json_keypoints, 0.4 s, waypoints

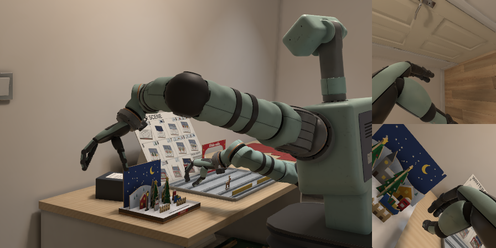R 551 -109 82, 42 -1 -91, 91 1 42, 16, tips 13 30 103, 18 57 105, 4 60 105. L 478 432 232, -23 29 -93, -73 -68 -3, 81, tips 13 10 103, 18 -89 104, 3 -90 105. Base. Camera -348 1404 508, 52 -84 -13, -85 -53 4
{"right": {"points": [499.9, -107.1, 190.4, 534.5, -108.7, 74.2, 567.1, -108.4, 89.5], "thumb": [12.8, 30.1, 103.4], "index": [17.6, 57.5, 104.9], "middle": [3.6, 60.0, 104.8]}, "left": {"points": [505.8, 397.1, 343.5, 441.3, 397.6, 230.6, 514.8, 466.2, 233.7], "thumb": [12.9, 10.4, 103.1], "index": [18.2, -89.1, 104.3], "middle": [3.4, -89.6, 105.5]}, "base": [0.0, 0.0, 0.000]}

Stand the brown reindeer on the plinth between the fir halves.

{"right": {"points": [512.6, -208.2, 204.7, 526.9, -209.3, 84.5, 558.3, -209.5, 92.6], "thumb": [12.9, 27.6, 103.8], "index": [17.7, 51.3, 104.7], "middle": [3.6, 54.0, 105.1]}, "left": {"points": [505.9, 397.0, 343.3, 441.3, 397.7, 230.4, 514.8, 466.3, 233.6], "thumb": [12.9, 10.7, 103.1], "index": [18.2, -89.3, 104.3], "middle": [3.4, -89.8, 105.4]}, "base": [0.0, 0.6, 0.000]}
